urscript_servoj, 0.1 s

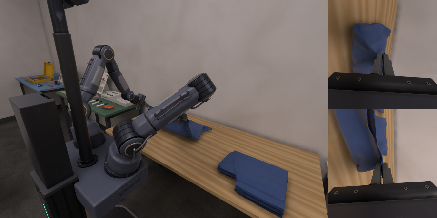R joints 22 47 40 116 42 -52 21, 585 -142 983, 82 0 -57, 57 0 82, 4. L joints -21 38 -29 117 -2 -28 88, 585 217 984, 82 0 -57, 57 0 82, 3. Torso joints 562. Base. Camera -277 -639 1458, 72 57 -38, 63 -78 2
servoj([0.3881, 0.8264, 0.6995, 2.0247, 0.7264, -0.8994, 0.3744]) # right
rq_move(246) # right
servoj([-0.3649, 0.6618, -0.5088, 2.0442, -0.0316, -0.4802, 1.5299]) # left
rq_move(247) # left
set_torso([0.562])
set_base([0.000, 0.000, 0.0000])

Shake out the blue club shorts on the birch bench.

servoj([0.4105, 0.8609, 0.6935, 2.1023, 0.7188, -0.9433, 0.4030]) # right
rq_move(243) # right
servoj([-0.3412, 0.6860, -0.4989, 2.1199, -0.0401, -0.5153, 1.5358]) # left
rq_move(241) # left
